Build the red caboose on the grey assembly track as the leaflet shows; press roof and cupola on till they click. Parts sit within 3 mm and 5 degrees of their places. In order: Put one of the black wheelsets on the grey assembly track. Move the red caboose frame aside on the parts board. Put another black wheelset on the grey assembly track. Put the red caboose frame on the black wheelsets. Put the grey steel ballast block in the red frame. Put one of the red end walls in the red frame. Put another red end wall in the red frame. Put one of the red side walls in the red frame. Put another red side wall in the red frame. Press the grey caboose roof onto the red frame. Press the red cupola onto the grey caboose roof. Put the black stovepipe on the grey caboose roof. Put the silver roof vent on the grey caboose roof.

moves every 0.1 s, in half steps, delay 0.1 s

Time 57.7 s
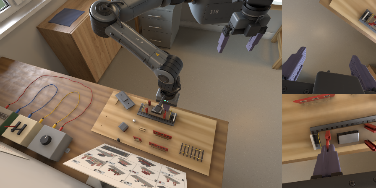C556 R517679346500600500407500537002e462578383 L577607367500600500400500499094e650515382

R500524500
hold
R500500500
hold
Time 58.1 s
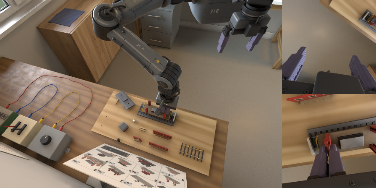C556 R517685346500600500407500537012e463580381 L577607367500600500400500499094e650515382

hold
R498476499
R495452496500504500500
R486454489500516500500
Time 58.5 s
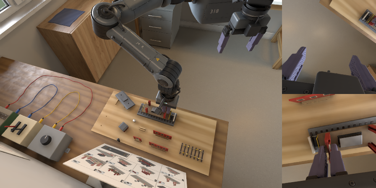C556 R517681346501600500407501537012e463579382 L577607367500600500400500499094e650515382

R476470482500530500500
R470482474500536500500
R468490474502536501505
R470496474500536500500
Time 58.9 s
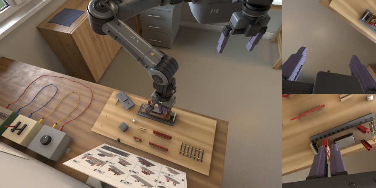C556 R511675341500600500418501557012e461576385 L577607367500600500400500499094e650515382

R470498474500538500500
R469500476500538500500
R470502474500536500500
R468504474500536500500
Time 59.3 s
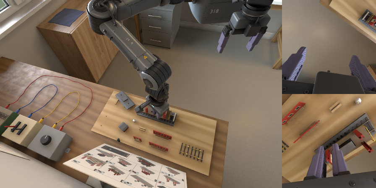C556 R504675336501600500438501578017e460577386 L577607367500600500400500499094e650515382

R468504474499538502500e501496498
R468506474499538502500
R471506473500536500500
R470508474500536500500
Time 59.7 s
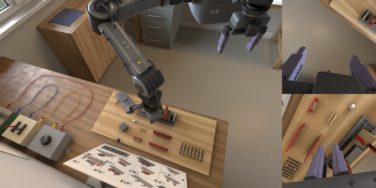C556 R497676330500600500463500593017e460577386 L577607367500600500400500499094e650515382

R470510474500536500500
R470510474500536500500
R470512474500536500500
R467514475500538500500
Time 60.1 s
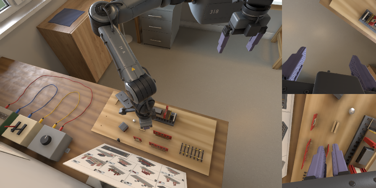C556 R490678324500600500491500600017e461579384 L577607367500600500400500499094e650515382

R467516475500538500500
R470518474499536502500
R472520475499534502500
R473526478500532500500
